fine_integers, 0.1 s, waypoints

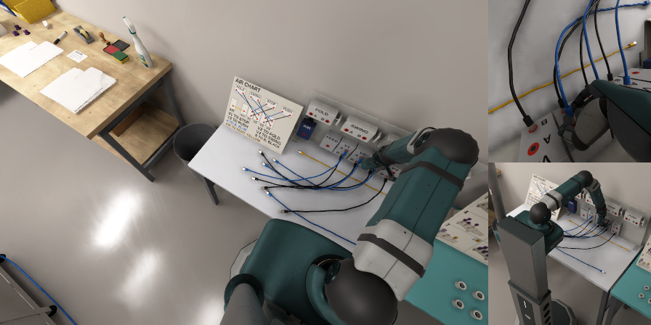R 666 -129 950, 47 -61 -64, -4 72 -70, 1, tips 19 36 106, 18 59 108, 6 45 62. Base. Camera -7 205 1846, 38 22 -90, 50 -86 0
66589,-12880,95001,-2967,24954,-10030,115,1918,3593,10565,1822,5879,10768,639,4535,6206,0,0,0

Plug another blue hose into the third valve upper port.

67229,-12969,95198,-2903,24889,-10077,0,2085,4973,9871,2145,4461,9880,642,4441,6285,4,0,0
